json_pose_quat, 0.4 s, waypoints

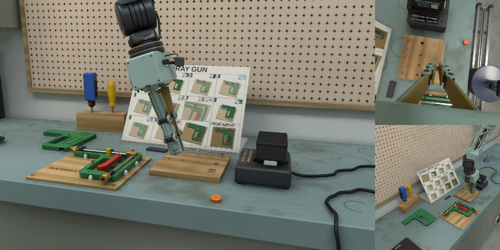R 752 -144 86, 0 -30 -95, -100 1 -1, 10. Camera -65 -395 349, 94 25 -24, 26 -97 1
{"arm": {"position": [0.752, -0.144, 0.086], "rotation": [0.107, 0.697, -0.701, 0.110], "gripper": 0.010}}

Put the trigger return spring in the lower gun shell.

{"arm": {"position": [0.735, -0.040, 0.085], "rotation": [0.105, 0.697, -0.702, 0.103], "gripper": 0.000}}
